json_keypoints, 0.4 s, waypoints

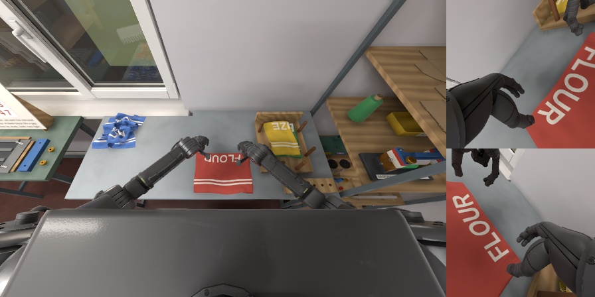R 454 -100 69, 0 0 -100, 96 28 0, 46, tips 13 10 104, 20 68 106, 5 68 105, -9 34 55, -18 33 50. L 484 100 69, 0 1 -100, -96 28 0, 46, tips 13 -10 105, 20 -69 106, 5 -69 105, -8 -34 56, -18 -33 50. Base. Head 0 62. Camera 118 0 760, 47 0 -88, 0 -100 0
{"right": {"points": [453.9, -99.4, 189.3, 422.7, -108.8, 69.2, 486.0, -90.3, 69.5], "thumb": [12.8, 9.8, 104.5], "index": [20.3, 68.3, 105.8], "middle": [5.5, 68.5, 105.4], "ring": [-8.7, 33.9, 55.4], "little": [-18.4, 33.2, 49.7]}, "left": {"points": [484.0, 98.9, 189.1, 452.7, 109.3, 69.1, 515.9, 90.8, 69.0], "thumb": [12.7, -10.3, 104.6], "index": [19.8, -68.6, 105.6], "middle": [5.4, -68.8, 105.2], "ring": [-8.0, -33.9, 55.7], "little": [-17.8, -32.9, 50.3]}, "base": [0.0, 0.0, 0.000], "head": [0.001, 1.081]}

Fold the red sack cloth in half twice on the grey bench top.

{"right": {"points": [393.0, -61.4, 185.5, 369.3, -84.8, 65.6, 416.3, -38.7, 65.4], "thumb": [13.1, 9.7, 104.7], "index": [20.7, 68.4, 106.2], "middle": [5.1, 68.3, 105.4], "ring": [-8.8, 34.0, 54.7], "little": [-18.2, 33.2, 49.7]}, "left": {"points": [475.2, 63.0, 186.0, 452.4, 86.8, 66.0, 499.3, 40.4, 66.0], "thumb": [12.8, -9.7, 104.5], "middle": [5.5, -68.8, 104.9], "ring": [-8.1, -33.9, 55.8], "little": [-17.6, -32.9, 50.4]}, "base": [0.0, -0.1, 0.000]}
